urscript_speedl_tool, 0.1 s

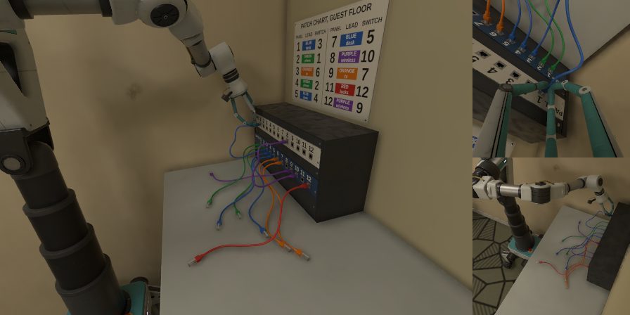R 57 252 923, 37 91 17, -42 0 91, 0, tips 0 -13 198, 4 0 200, -2 1 200. Base. Camera 1262, -3 40 92, 100 6 0

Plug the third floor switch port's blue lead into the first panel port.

speedl(in_tool([0.024, 0.008, -0.009, 0.00, 0.00, 0.00]), a=5)
rq_move(144)
set_thumb([0.000, 0.000, 0.000])
set_index([0.000, 0.000, 0.000])
set_middle([0.000, 0.000, 0.000])
set_base([0.000, 0.000, 0.00])
